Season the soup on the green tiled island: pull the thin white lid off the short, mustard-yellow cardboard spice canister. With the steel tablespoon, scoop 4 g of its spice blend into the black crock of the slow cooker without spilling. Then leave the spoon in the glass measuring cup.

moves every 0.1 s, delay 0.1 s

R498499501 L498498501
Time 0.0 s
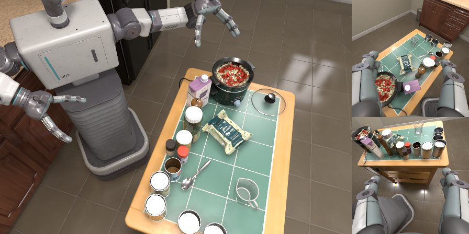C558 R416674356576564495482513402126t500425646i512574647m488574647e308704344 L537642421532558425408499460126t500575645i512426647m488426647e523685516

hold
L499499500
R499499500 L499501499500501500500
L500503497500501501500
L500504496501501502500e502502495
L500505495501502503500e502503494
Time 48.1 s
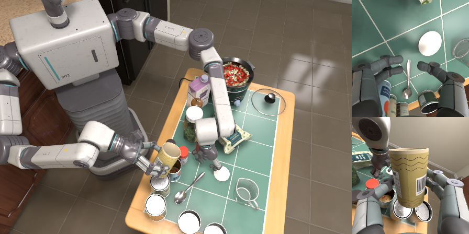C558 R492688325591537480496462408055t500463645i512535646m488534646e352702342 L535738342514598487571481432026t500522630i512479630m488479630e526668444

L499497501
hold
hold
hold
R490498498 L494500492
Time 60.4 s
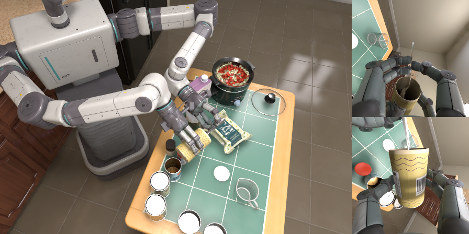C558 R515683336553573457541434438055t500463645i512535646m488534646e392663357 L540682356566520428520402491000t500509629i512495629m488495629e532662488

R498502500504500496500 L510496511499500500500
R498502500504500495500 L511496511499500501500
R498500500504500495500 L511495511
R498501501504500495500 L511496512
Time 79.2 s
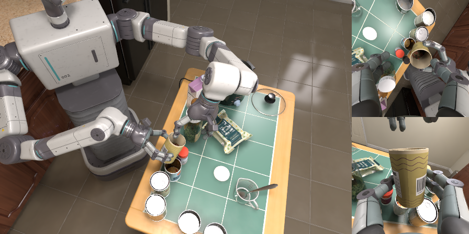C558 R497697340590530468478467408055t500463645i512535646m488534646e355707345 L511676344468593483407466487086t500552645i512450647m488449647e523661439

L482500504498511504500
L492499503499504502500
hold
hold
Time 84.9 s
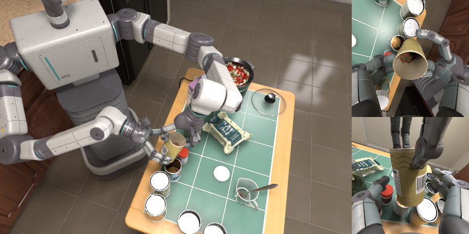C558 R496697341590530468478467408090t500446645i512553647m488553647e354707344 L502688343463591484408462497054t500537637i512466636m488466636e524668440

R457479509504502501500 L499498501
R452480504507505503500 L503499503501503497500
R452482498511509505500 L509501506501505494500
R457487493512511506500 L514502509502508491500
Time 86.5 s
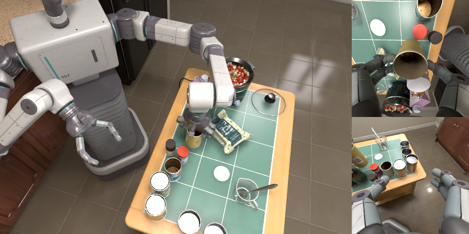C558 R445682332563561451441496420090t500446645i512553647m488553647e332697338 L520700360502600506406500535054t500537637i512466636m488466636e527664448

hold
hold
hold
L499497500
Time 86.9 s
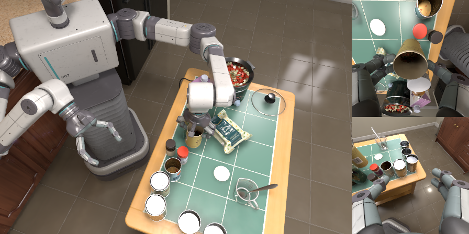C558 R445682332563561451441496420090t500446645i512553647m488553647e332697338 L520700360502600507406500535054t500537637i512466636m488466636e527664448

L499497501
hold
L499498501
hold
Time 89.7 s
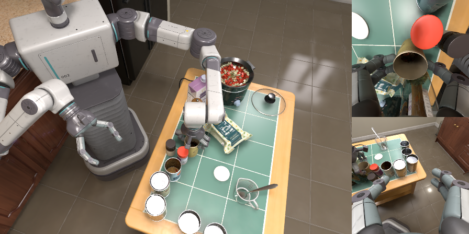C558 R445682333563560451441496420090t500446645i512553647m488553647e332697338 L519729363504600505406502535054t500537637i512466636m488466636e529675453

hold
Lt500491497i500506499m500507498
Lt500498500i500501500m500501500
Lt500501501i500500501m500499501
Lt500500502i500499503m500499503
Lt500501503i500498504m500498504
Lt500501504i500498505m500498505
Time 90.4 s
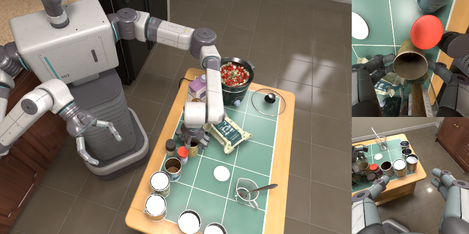C558 R445682333563560451441496420090t500446645i512553647m488553647e332697338 L519729363504600505406502535058t500539639i512463638m488463638e529675453

Lt500507508i500493509m500496508
Lt500510506i500490507m500491507
Lt500508503m500492504
hold
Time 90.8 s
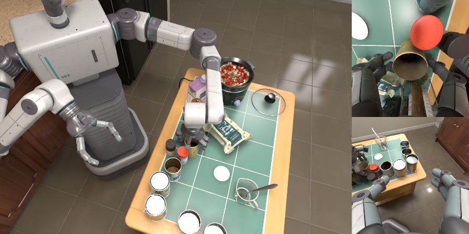C558 R445682333563560451441496420090t500446645i512553647m488553647e332697338 L519729363503600505406501535077t500548646i512453647m488455647e529675453

Lt500501499
hold
Lm500499500
hold
L499494500
L499484499
L499472496499500500500
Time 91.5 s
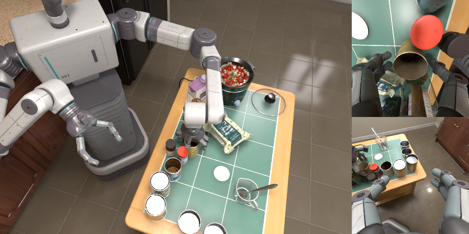C558 R445682333563560451441496420090t500446645i512553647m488553647e332697338 L519728363503600505406501535079t500549645i512453647m488453647e529675453

L501461494498499499500
L504454492496496498500
L509451489492493498500
L513451487489490497500
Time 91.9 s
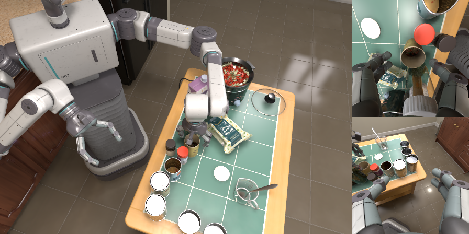C558 R445682333563560451441496420090t500446645i512553647m488553647e332697338 L520711359505600501405504531079t500549645i512453647m488453647e528668451

L515450486487489497500
L515449485486488497500
L515451486486488497500
L513455488487490498500
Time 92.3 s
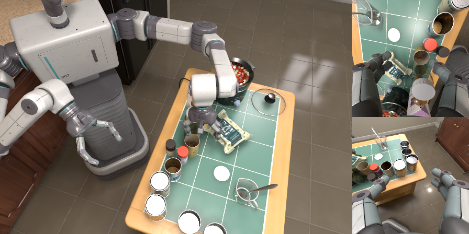C558 R445682333563560451441496420090t500446645i512553647m488553647e332697338 L527694354509599486402512516079t500549645i512453647m488453647e528663452

L510465491490493498500
L506478494494495499500
hold
hold
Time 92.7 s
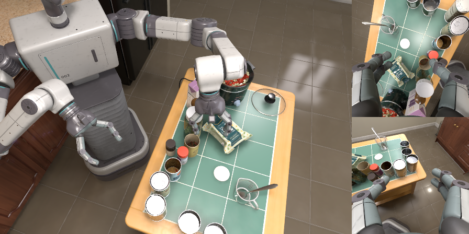C558 R445682333563560451441496420090t500446645i512553647m488553647e332697338 L532679349514595473401515502079t500549645i512453647m488453647e528659452

L499499501499500499500
hold
hold
hold
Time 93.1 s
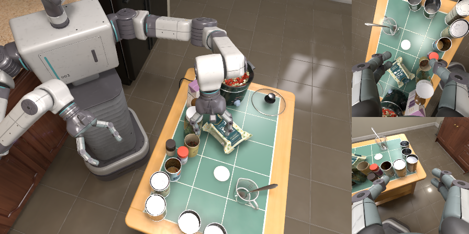C558 R445682333563561451441496420090t500446645i512553647m488553647e332697338 L532679349515595472401516502079t500549645i512453647m488453647e528659452

hold
hold
hold
hold
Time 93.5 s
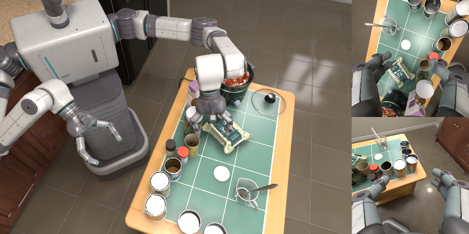C558 R445682333563560451441496420090t500446645i512553647m488553647e332697338 L532679349515595472401516502079t500549645i512453647m488453647e528659452

hold
hold
hold
hold
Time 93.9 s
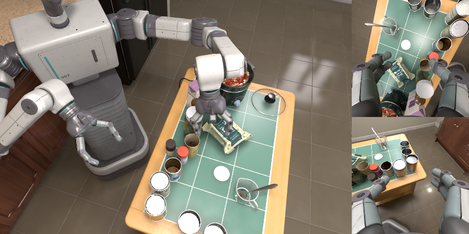C558 R445682333563560451441496420090t500446645i512553647m488553647e332697338 L532679349515595472401516502079t500549645i512453647m488453647e528659452

done
